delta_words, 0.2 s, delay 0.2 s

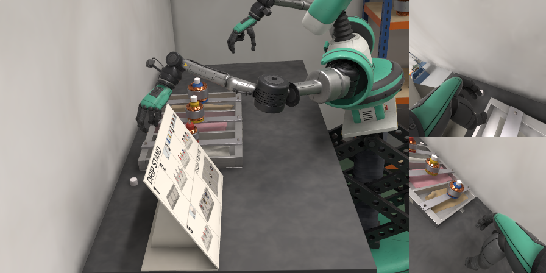R 116 654 2040, -1 100 0, -99 -1 -15, 72, tips 15 3 125, 23 90 125, 7 90 125, -10 40 66, -21 39 59. L -230 694 1431, -13 99 1, 62 8 78, 38, tips 15 -21 124, 23 -73 126, 6 -73 125, -10 -40 66, -21 -39 59. Base. Camera 845, -3 46 89, 100 7 0

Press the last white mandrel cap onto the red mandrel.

R right 39 down 3 away 37 cw 2 open 2t500500500i500501500m500500500r500500500l500500500 L left 25 down 24 near 26 ccw 4 tipleft 1 open 1t500500500i500500500r500500500l499500500 B500500500
